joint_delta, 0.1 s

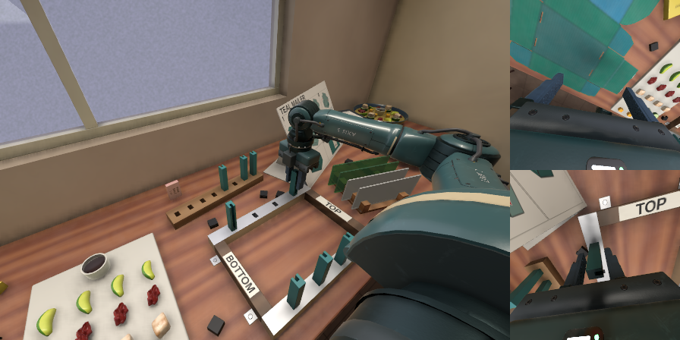R joints 57 75 -56 97 -98 93 110, 426 -444 80, 0 0 -100, -100 1 0, 35. L joints 109 88 -89 115 -81 107 -134, 341 417 216, 0 0 -100, 30 -95 0, 110. Torso joints 395. Base. Camera 100 -53 488, 65 -48 -59, -60 -80 0

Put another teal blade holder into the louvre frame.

R503501502500501502499500 L500499500500500500501500
